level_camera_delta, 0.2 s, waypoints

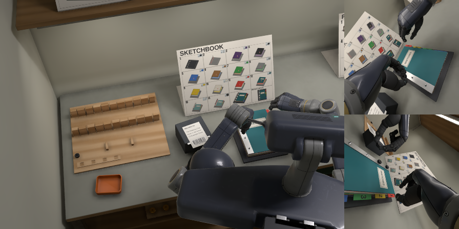R 377 1326 1096, -31 83 46, -86 -45 24, 9, tips 15 30 124, 15 64 126, 6 44 74, -10 40 66, -21 39 60. L 239 1311 992, -1 100 0, -40 0 -92, 12, tips 15 -32 124, 24 -59 126, 6 -60 125, -10 -43 56, -22 -42 51. Base. Camera 1422, -3 77 63, 100 4 0

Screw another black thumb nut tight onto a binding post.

R500500500t500500500i500500500m500500500r500500500l500500500 L508516499500500499488t501488497i499506498m500505498r500500500l501500500 B500500500
